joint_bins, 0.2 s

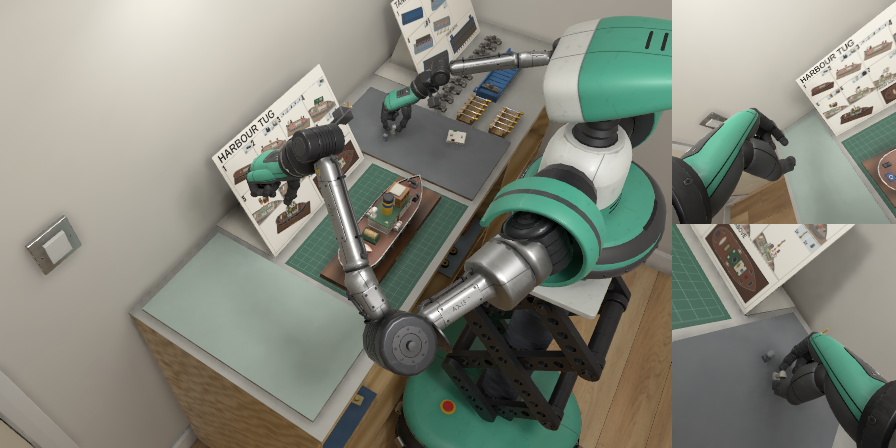R joints 60 62 -73 89 77 -37 -4, 558 -277 30, 4 2 -100, 87 49 5, 8, tips 15 30 124, 15 62 126, 7 43 74, -10 40 66, -22 39 60. L joints 62 69 -22 110 72 -97 27, 473 354 365, -1 -1 -100, -100 0 1, 9, tips 15 -30 124, 15 -64 125, 6 -43 74, -10 -40 66, -22 -39 59. Torso joints 291. Base. Camera -7 900 1155, 35 -53 -77, -84 -55 0

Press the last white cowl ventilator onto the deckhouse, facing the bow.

127 127 128 127 128 129 128 5 128 130 128 129 125 128 128 128 128 128 128 128 128 128 128 128 128 128 128 128 128 128 25 128 128 128 128 128 128 128 128 128 128 128 128 128 128 128 128 128 128 128
